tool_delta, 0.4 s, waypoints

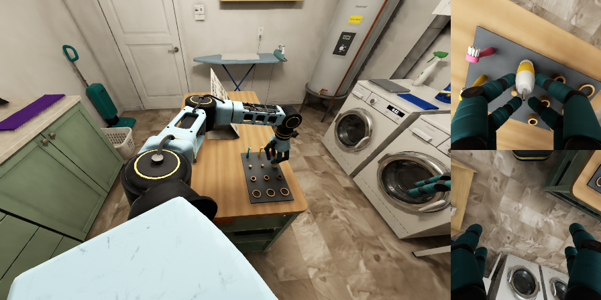R 474 306 122, 0 100 0, -52 0 86, 112, tips 19 -66 131, 19 66 131, -19 66 131, -19 -66 131. L 221 516 450, 0 100 0, 47 0 -88, 21, tips 19 18 131, 19 -19 131, -19 -13 130, -19 11 130. Base. Head 59 45. Camera 593, 0 71 70, 100 0 0

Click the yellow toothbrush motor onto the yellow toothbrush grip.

R500500500 L441474461500500487483t500477490i500534482m500526486r500474484 B500500500
